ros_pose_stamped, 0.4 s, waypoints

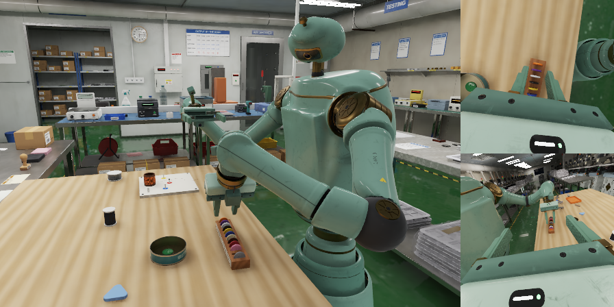R 436 -107 251, -20 98 -7, 98 20 1, 110. L 426 219 68, 2 -50 -86, -100 -4 0, 35. Camera 542 914 396, -18 -95 -25, -98 18 0
right_pose: {position: {x: 0.4361, y: -0.1065, z: 0.2514}, orientation: {x: -0.460, y: -0.568, z: -0.436, w: 0.525}}
right_gripper: {position: 0.1100}
left_pose: {position: {x: 0.4261, y: 0.2193, z: 0.0676}, orientation: {x: 0.697, y: -0.667, z: 0.189, w: 0.181}}
left_gripper: {position: 0.0351}

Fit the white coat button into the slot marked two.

right_pose: {position: {x: 0.4360, y: -0.1066, z: 0.2513}, orientation: {x: -0.460, y: -0.568, z: -0.436, w: 0.525}}
left_pose: {position: {x: 0.4244, y: 0.2201, z: 0.0363}, orientation: {x: 0.697, y: -0.667, z: 0.189, w: 0.182}}
